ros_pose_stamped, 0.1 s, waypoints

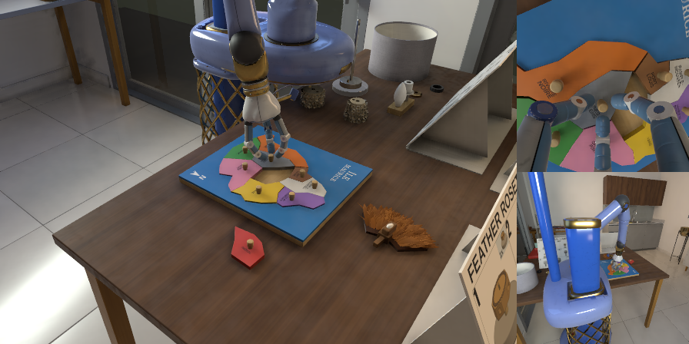R 246 -335 50, 26 1 -97, 58 -80 15, 23, tips 0 -19 146, 17 10 146, -17 10 147. Base. Camera 759 -1016 602, -51 63 -58, 78 63 0
pose: {position: {x: 0.2456, y: -0.3349, z: 0.0501}, orientation: {x: 0.941, y: 0.311, z: 0.128, w: 0.035}}
gripper: {position: 0.0233}
thumb: {thumb_x: 0.0000, thumb_y: -0.0194, thumb_z: 0.1465}
index: {index_x: 0.0171, index_y: 0.0100, index_z: 0.1463}
middle: {middle_x: -0.0172, middle_y: 0.0099, middle_z: 0.1468}
base: {forward: 0.0000, left: 0.0000, turn_left: 0.000}

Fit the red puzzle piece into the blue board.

pose: {position: {x: 0.2574, y: -0.3554, z: 0.0765}, orientation: {x: 0.943, y: 0.306, z: 0.127, w: 0.036}}
gripper: {position: 0.0235}
thumb: {thumb_x: 0.0000, thumb_y: -0.0195, thumb_z: 0.1465}
index: {index_x: 0.0178, index_y: 0.0104, index_z: 0.1468}
middle: {middle_x: -0.0174, middle_y: 0.0099, middle_z: 0.1468}
base: {forward: 0.0003, left: 0.0004, turn_left: -0.001}
